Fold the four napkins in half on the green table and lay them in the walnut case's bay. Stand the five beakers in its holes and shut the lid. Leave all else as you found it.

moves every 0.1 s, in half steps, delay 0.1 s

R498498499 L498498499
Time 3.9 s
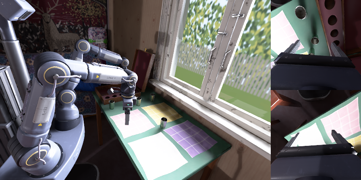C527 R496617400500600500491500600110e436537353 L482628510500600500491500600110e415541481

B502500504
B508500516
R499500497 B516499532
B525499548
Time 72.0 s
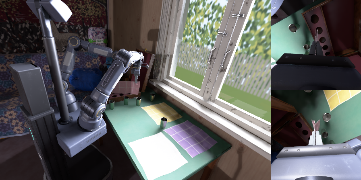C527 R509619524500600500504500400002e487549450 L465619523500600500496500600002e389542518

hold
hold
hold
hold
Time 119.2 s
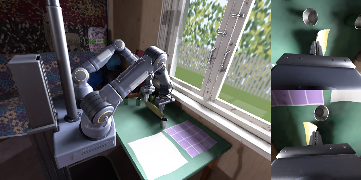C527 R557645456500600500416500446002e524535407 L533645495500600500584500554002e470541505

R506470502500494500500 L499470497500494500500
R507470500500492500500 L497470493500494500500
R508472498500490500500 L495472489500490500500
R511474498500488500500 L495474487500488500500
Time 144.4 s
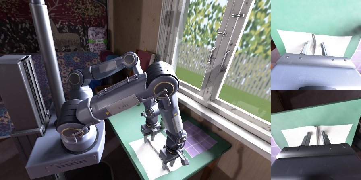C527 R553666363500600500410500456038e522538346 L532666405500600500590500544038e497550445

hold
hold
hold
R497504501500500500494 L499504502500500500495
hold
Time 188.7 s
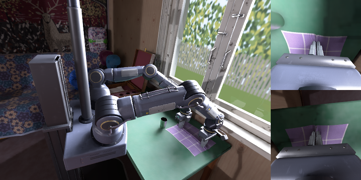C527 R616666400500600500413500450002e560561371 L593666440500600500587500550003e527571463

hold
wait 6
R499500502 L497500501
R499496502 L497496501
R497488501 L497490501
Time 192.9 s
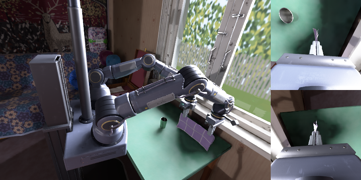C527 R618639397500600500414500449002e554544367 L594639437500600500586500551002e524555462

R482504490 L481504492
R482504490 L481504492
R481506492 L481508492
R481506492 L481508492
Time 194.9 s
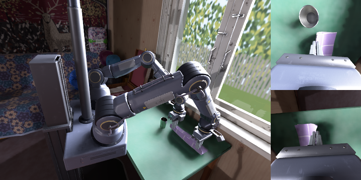C527 R599655386500600500414500449002e551539359 L575655426500600500586500551002e522550461

R480518491 L478520490
R478520490 L478518490
R478518490500498500500 L478518490
R480516491 L481516492
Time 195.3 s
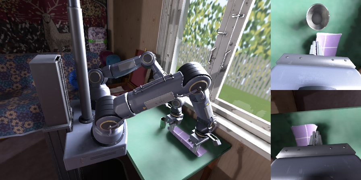C527 R594660383500600500414500449002e552540358 L570660423500600501586500551002e522551459

R481514492 L481516492
R486512493 L486512493
R486512493 L487510494
R489510495 L488508497
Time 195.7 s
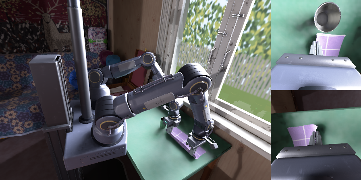C527 R591663381500600500414500449002e552540358 L567663421500600501586500551002e523551458

R489506498 L489506498
L492504497
R496500499 L496502499
hold
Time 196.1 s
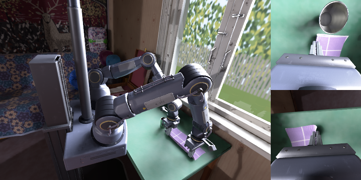C527 R590665381500600500414500449002e552541358 L566665421500600501586500551002e523552457

hold
hold
R497498501500500500511 L497498501498500499511
R497496501501500498528 L497498501498500499528
L497496501501500498500
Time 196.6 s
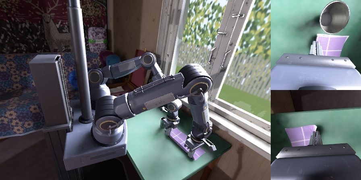C527 R589665380500600500414500449002e552541358 L566665420500600500586500551003e523552457

R497496501502500497530 L497496501502500497526
R497494501 L497494501502500497500
R497492501501500496506 L497492501502500497504
R497490501502500494500 L497490501502500494500
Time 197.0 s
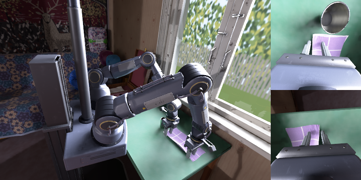C527 R589664380502600502414502449041e552540357 L566664420502600501586498551040e522551456

R497490501503500495500 L497490501502500494500
R497490501503500495500 L497490501503500495500
R497492501 L497492501502500497500
R497494501
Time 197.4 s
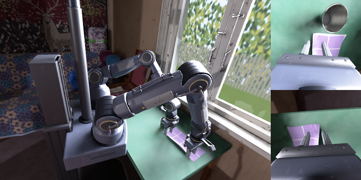C527 R589663380506600504414507449041e550538356 L566663420505600503586493551040e521548455

hold
hold
R499500502501500498500 L497502501501500498500
R499504502 L499504502
R499508502502500497500 L501506503502500497500
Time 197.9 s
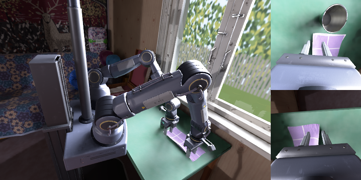C527 R589663380506600504414507449041e550537356 L565663420506600504586493551040e521547454

R499510502501500496500 L503510502502500497500
R499510502502500494500 L501512503502500497500
R499508502 L501512503502500494500
R497508501502500497500 L501508503
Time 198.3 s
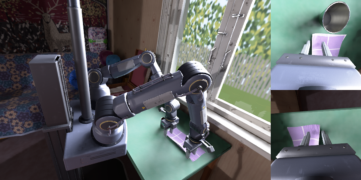C527 R589665380509599505415510449041e551538357 L566665421508600505586490551040e521548452

R499506502501500498496 L499504502501500498496
R501502503501500498500 L501502503
R502502504501500498492 L502502504501500498493
L504504505
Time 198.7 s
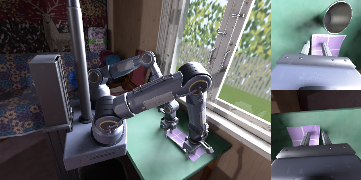C527 R589666380510599506415512449041e551539356 L566666421510599506585488551040e521549451

R504502505500500500496 L505504506501500498491
R507502505 L505502506
R507502505501500498496 L505502506501500498496
L505502506
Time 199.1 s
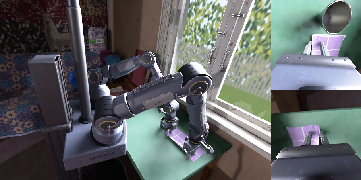C527 R590666381509599506415511449030e551540356 L567666421510599506586489550030e522549451

R504502505501500498496 L505502506501500498496
R505502506 L507502507
R507502507501500498496 L505502506501498498496
R509502508 L505502506500498500500
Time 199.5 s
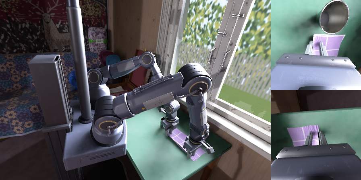C527 R590666381509599506414511449023e552540357 L568666422510599506586488550023e522550452

R505502506501500498495 L505502503500500500496
R505502506500500500500 L505502503499500502500
R504500505499500502496 L503502502499500502496
R505500506498500503500 L505502503498500503500
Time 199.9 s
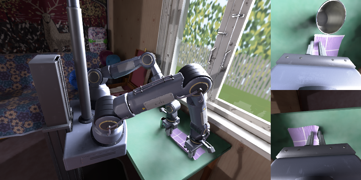C527 R591666382509599505414510450015e552541357 L568666422509599506586490550016e522550453

R504500505498500503494 L502502504495500504494
R501500503497500505494 L502502504495500504494
R502500504498500503500 L502502504498500503500
hold
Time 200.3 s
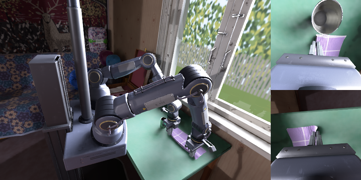C527 R593666382506600503414507449003e553542358 L569666423506600503586494551004e523552456

hold
L499502502500500500500
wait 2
R499498502499500502500 L499498502
R499494502 L501496503
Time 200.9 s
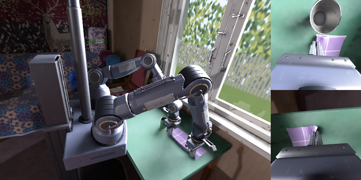C527 R593666383505600503414506449003e553542358 L570666423504600503586495551004e523553456

R501490503499500502500 L501490503499500502495
R502484504499500502500 L501484503498500503500
R504478505498500503500 L502478504498500503500
R504474505498500503500 L504476505498500503500
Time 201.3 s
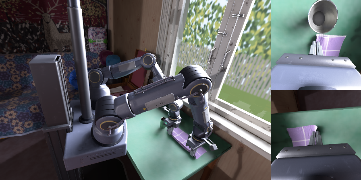C527 R593665383504600502414504449002e553542358 L570665423503600502586496551002e523552457

R504474505498500503500 L504474505498500503500
R505474506498498503500 L503474507498500503500
R505474506 L503472507
R504472508 L502472504499498502500
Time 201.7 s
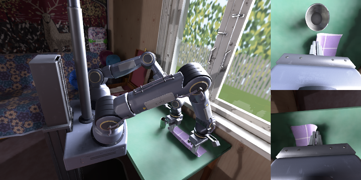C527 R595660384501600500414501449002e552540358 L571660424501600501586499551002e522551460

R504470508499500502500 L502472504
R506470509 L503472507
R507470507500498500500 L503468507500498500500
R506466509 L503466507
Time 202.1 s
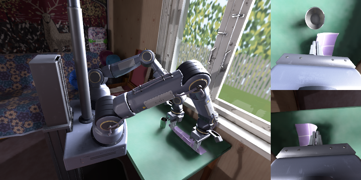C527 R597654386500600500414500448002e550537358 L573654425500600500586500552002e521547462

R506464509500496500500 L501464506500496500500
R507460512 L500462507
R505464511500496500500 L500464507500496500500
R505464511500496500500 L500464507500496500500
